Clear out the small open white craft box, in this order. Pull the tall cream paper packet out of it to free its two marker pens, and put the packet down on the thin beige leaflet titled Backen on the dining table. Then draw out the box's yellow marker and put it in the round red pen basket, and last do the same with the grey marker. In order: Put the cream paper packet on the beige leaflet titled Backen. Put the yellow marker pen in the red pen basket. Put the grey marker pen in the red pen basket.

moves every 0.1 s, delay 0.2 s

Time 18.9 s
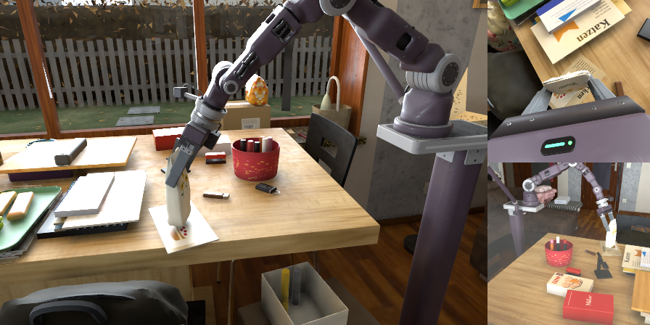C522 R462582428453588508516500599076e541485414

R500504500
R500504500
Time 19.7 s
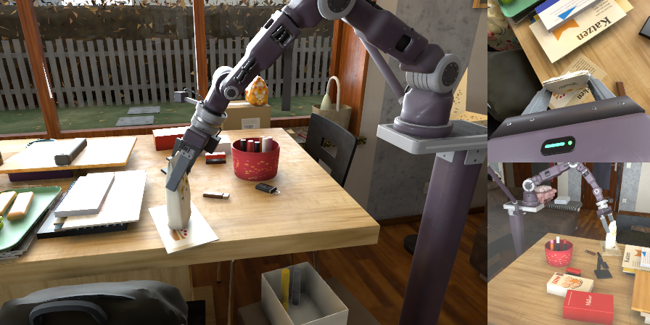C522 R462584428453588508516500599076e541487413

hold
R500500500500500500534
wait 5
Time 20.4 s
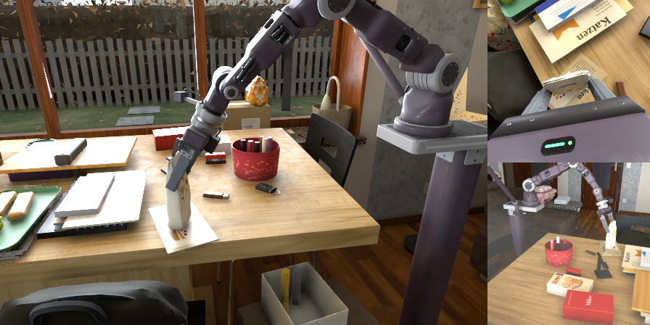C522 R462584428453588508516500599076e541487413

hold
hold
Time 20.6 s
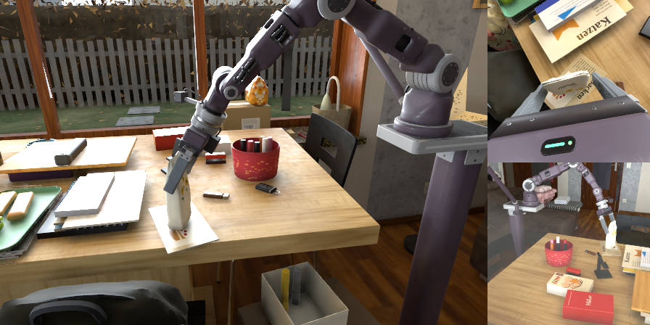C522 R462584428453588508516500599110e541487413

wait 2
R504492499
R510482498
R516470498
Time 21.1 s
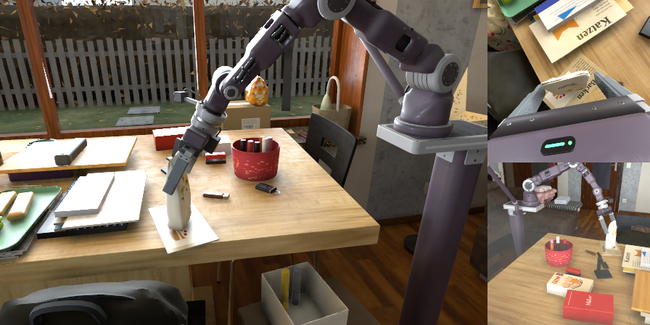C522 R462584428453588508516500599110e541487413

R522461497500501500500
R528459494500505500500
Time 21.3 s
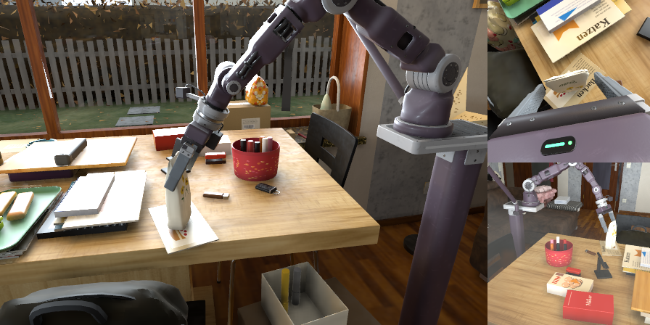C522 R464581428453588508516500599110e543483413

R532463492500511499500
R534477491500519499500
